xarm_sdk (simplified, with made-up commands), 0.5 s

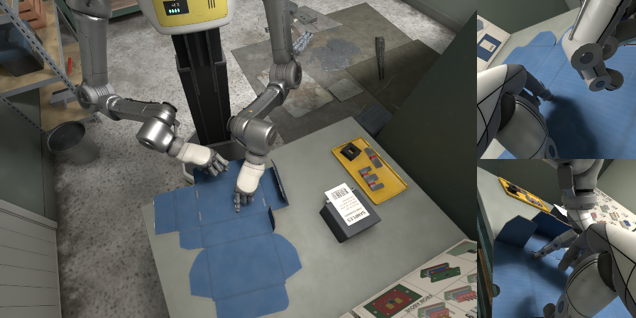R 505 -33 62, 17 29 -94, 48 81 34, 31, tips 14 18 123, 16 83 124, 7 47 80, -11 43 71. L 591 42 14, 1 -1 -100, -84 55 -1, 74, tips 9 11 133, 17 -112 134, 7 -47 80, -11 -44 71. Base. Camera 896 -21 766, -51 9 -86, 22 97 -3
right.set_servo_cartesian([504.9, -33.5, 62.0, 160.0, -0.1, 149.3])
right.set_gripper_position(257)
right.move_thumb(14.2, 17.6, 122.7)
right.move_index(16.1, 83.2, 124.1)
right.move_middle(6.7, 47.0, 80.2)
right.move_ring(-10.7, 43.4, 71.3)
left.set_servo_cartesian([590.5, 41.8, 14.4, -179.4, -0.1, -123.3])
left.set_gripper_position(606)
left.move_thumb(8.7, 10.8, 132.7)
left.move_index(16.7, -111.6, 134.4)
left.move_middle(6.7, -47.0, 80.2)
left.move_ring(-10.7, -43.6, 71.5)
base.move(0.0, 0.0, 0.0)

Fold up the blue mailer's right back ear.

right.set_servo_cartesian([592.9, -86.5, 92.7, 160.1, -0.3, 149.4])
right.set_gripper_position(250)
right.move_thumb(14.2, 18.6, 122.7)
right.move_index(16.5, 83.2, 124.0)
right.move_middle(7.1, 46.9, 79.8)
right.move_ring(-10.7, 43.1, 71.5)
left.set_servo_cartesian([590.0, 42.5, 8.2, -179.0, -0.2, -123.2])
left.set_gripper_position(482)
left.move_thumb(9.6, 6.2, 133.6)
left.move_index(16.8, -113.0, 133.7)
left.move_middle(6.7, -47.0, 79.6)
left.move_ring(-10.7, -44.1, 71.2)
base.move(-0.1, 0.1, 0.0)
